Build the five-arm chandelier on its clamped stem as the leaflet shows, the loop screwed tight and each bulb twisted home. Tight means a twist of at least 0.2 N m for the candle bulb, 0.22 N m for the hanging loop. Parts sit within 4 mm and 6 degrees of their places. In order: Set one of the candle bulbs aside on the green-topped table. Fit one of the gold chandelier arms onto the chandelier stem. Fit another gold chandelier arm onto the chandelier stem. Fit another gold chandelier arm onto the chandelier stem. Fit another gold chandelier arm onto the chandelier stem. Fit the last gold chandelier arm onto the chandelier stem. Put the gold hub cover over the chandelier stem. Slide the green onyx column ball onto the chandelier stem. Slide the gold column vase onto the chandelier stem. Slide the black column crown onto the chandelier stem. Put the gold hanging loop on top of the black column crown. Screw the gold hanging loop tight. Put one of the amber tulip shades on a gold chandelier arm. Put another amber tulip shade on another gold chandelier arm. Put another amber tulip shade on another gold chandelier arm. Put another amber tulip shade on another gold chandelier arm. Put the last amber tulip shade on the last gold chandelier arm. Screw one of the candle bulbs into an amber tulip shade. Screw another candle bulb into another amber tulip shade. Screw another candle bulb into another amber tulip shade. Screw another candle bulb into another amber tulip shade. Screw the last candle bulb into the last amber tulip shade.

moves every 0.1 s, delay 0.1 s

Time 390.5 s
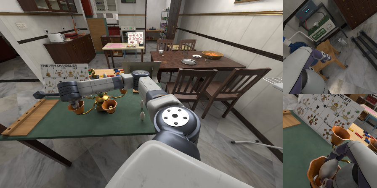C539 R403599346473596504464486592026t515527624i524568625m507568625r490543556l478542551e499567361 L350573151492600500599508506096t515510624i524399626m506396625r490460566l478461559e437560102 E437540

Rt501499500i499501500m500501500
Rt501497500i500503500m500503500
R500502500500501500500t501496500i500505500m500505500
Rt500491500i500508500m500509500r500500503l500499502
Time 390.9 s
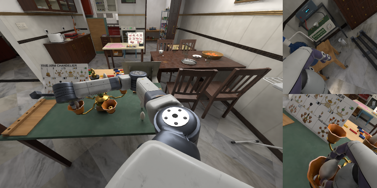C539 R403600346474596506470486595033t516523624i524571625m506572625r490543556l478542551e496568360 L350573151491600500599509506096t515510624i524399626m506396625r490460566l478461559e437560102 E437540

Rt499493500i500506500m500504500r500499504l500498505
R500499500t499497500i500502500r500498507l500499504
R500499500500498500500r500499504
R500500501500490500500r500501503l500500502e511495504
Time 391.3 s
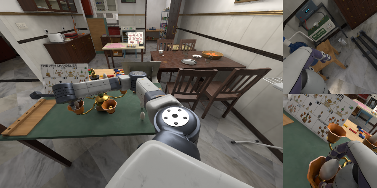C539 R403600346474596506470486595044t515517624i524577626m506576625r490541562l478540555e496568360 L350573151492600500599508506096t515510624i524399626m506396625r490460566l478461559e437560102 E437540

R500500501500481500500r500500502
R501500502500469500500r500500502
R501500502499459499500l501500502
R501500503499455499500r500499501
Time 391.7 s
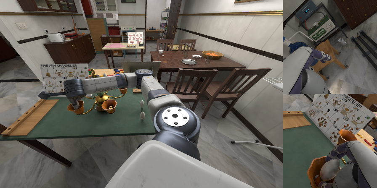C539 R403600346475597494434488574043t515518624i524576626m506576625r490541565l478540558e508566363 L350573151492600500599508506096t515510624i524399626m506396625r490460566l478461559e437560102 E437540

R500500503499455500500r500499501
R499499502499463501500r500499501e520493503
R499498502499472502500t500504500i500495500m500496500l500499501
R499498502499484501500t500505500
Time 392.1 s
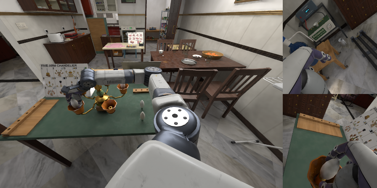C539 R403600347482597483407488534042t515518624i524576626m506576625r490540566l479540559e516564364 L350573151492600500599508506096t515510624i524399626m506396625r490460566l478461559e437560102 E437540

Rt501518496i499491498m500492498r500500498l500500499
Rt503531490i498485496m499486495r500500497l501500497
Rt503533487i498483495m499484494r500500497
Rt503531488r500500497l501501497
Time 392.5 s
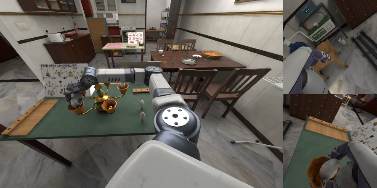C539 R403600347483597480404488525027t515527623i524570625m506569624r490540564l479539557e516563365 L350573151491600500599509506096t515510624i524399626m506396625r490460566l478461559e437560102 E437540

Rt504531488i498482495m500485495r500500497
R500500499500506500500r500500497l500501498
R500500499500514500500r500500497l500500498
R501500498501523500500l500500498
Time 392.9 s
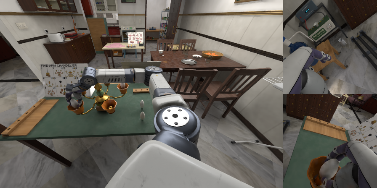C539 R403600347481597482407488534026t515527623i524569625m506568624r490540560l479540554e516563364 L350573151491600500599509506096t515510624i524399626m506396625r490460566l478461559e437560102 E437540

R501501498501530500500r500501497l500501498
R500500498501534500500
R500500498500535501500
R499500498501535501500r500501499l500501499e470503495
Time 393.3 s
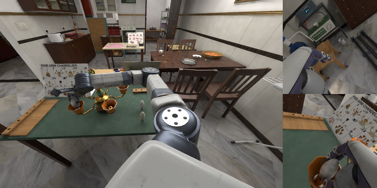C539 R403600347476597492427488568026t512528623i524568625m506569625r490541557l478541552e512564364 L350573151491600500599509506096t515510624i524399626m506396625r490460566l478461559e437560102 E437540

R499500499501535500500
R499500499501529500500t510531488i497484495m499484493r499501499
R500500500501522500500
R501500500500512500500
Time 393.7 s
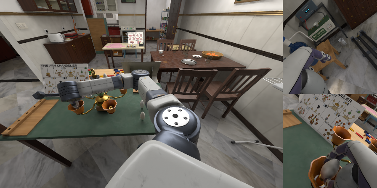C539 R403600346473596504466486593025t508529622i525568625m506570625r490542556l478542551e497567361 L350573151492600500599508506096t515510624i524399626m506396625r490460566l478461559e437560102 E437540

R501500501500505499500t515530488m499482492r500501500
hold
Rt517530488i496484495
Rt515525492i497487496m499485494
Rt506510498i498495499m500494498
Rt500499500i500501500m500501500
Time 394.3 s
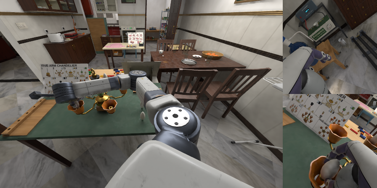C539 R403600346474597505469487594025t507529622i526568625m507570625r490543556l478542551e496567360 L350573151492600500599508506096t515510624i524399626m506396625r490460566l478461559e437560102 E437540

Rt500497500i500503500m500503500
Rt500496500i500504500m500505500
Rt503490501i499508500m500508500r500499504l500500502
Rt506490501m500503500l501498505
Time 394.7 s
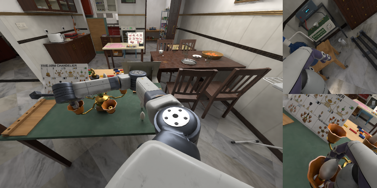C539 R403600347474597506470487595033t507525622i526572625m507575625r490542556l478542551e496567360 L350573151491600500599509506096t515510624i524399626m506396625r490460566l478461559e437560102 E437540

Rt506494501i499503500r500497504l500499503
Rt504498501i499500500r500499505l501498505
Rt503499501r500499505l501498503
Rr500501503l501499503
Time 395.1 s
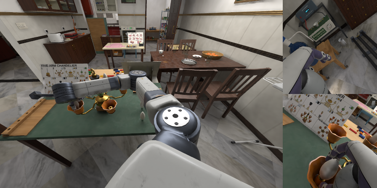C539 R403600346475597506470487595044t514517624i524577625m507577625r490540563l479540557e495567360 L350573151492600500599508506096t515510624i524399626m506396625r490460566l478461559e437560102 E437540

Rt502499501r500500502l500500502
hold
Ri500501500m499501500
R501496500
R503490499m500501500
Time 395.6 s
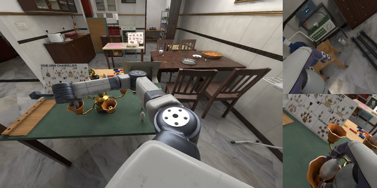C539 R403599346475597505470487595045t516517625i524577625m506577625r490540566l479539560e496566360 L350573151492600500599508506096t515510624i524399626m506396625r490460566l478461559e437560102 E437540

R506478499t500499499
R510466497t499500499e503484503
R516461488e504481504
R523462478
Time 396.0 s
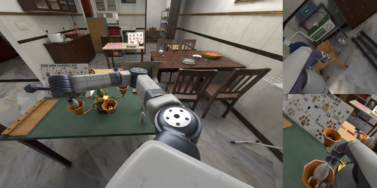C539 R407587344474596506470487595046t515516624i524578625m507578625r490540566l479539560e497561361 L350573151492600500599508506096t515510624i524399626m506396625r490460566l478461559e437560102 E437540

R529464468500500500500e501478502
R532466463e501463500
R529473467e502458499
R522480475e502465498
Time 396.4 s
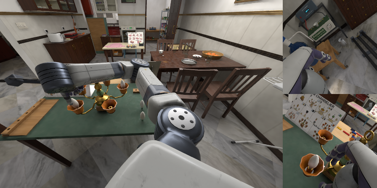C539 R419573331473596506470486594046t515516624i524578625m507578625r490540566l479539560e497548361 L350573151491600500599509506096t515510624i524399626m506396625r490460566l478461559e437560102 E437540

R512490486e501479498
hold
hold
hold
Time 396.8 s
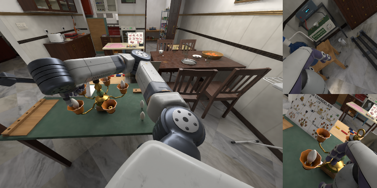C539 R423570327474596506470486595046t515516624i524578625m507578625r490540566l479539560e498543361 L350573151492600500599508506096t515510624i524399626m506396625r490460566l478461559e437560102 E437540

hold
B501500496
B502501488
R500500501 B504503478
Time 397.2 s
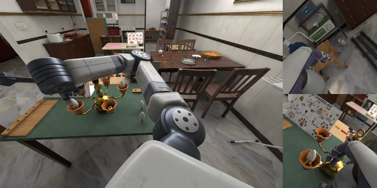C539 R422570327474596506470486595046t515516624i524578625m507578625r490540566l479539560e497543361 L350573151491600500599509506096t515510624i524399626m506396625r490460566l478461559e437560102 E437540

B506504469
B508505460
B510506452
B511508445
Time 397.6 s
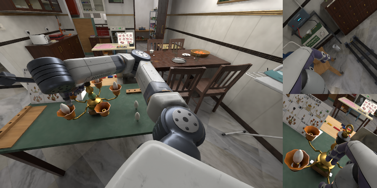C539 R423570327474596506470486595046t515516624i524578625m507578625r490540566l479539560e498542361 L350573151492600500599508506096t515510624i524399626m506396625r490460566l478461559e437560102 E437540

B512509437
B513510431
B514513427
B514514424
